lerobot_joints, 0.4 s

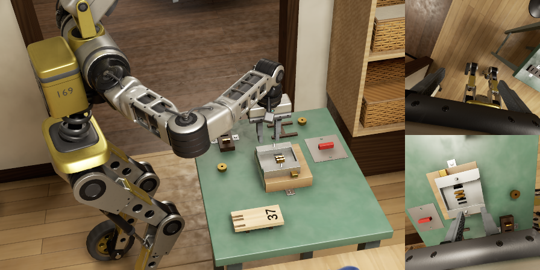R joints 112 79 -110 106 -86 91 -47, 390 -401 932, 0 0 -100, -96 30 0, 34. L joints 144 43 -112 105 -50 98 -123, 360 183 1136, 0 0 -100, 0 -100 0, 110. Torso joints 359. Camera -181 -1343 1873, 29 71 -64, 90 -43 -7
{"right_j1.pos": 112.4, "right_j2.pos": 79.0, "right_j3.pos": -110.0, "right_j4.pos": 106.0, "right_j5.pos": -85.6, "right_j6.pos": 90.7, "right_j7.pos": -46.5, "right_grip.pos": 31, "left_j1.pos": 143.7, "left_j2.pos": 43.3, "left_j3.pos": -111.8, "left_j4.pos": 104.9, "left_j5.pos": -49.6, "left_j6.pos": 97.6, "left_j7.pos": -123.1, "left_grip.pos": 100, "t1.pos": 359.4}

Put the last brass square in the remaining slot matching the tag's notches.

{"right_j1.pos": 114.9, "right_j2.pos": 76.8, "right_j3.pos": -114.7, "right_j4.pos": 123.2, "right_j5.pos": -85.6, "right_j6.pos": 86.7, "right_j7.pos": -27.7, "right_grip.pos": 31, "left_j1.pos": 143.8, "left_j2.pos": 43.2, "left_j3.pos": -111.8, "left_j4.pos": 104.9, "left_j5.pos": -49.6, "left_j6.pos": 97.6, "left_j7.pos": -123.1, "left_grip.pos": 100, "t1.pos": 359.1}
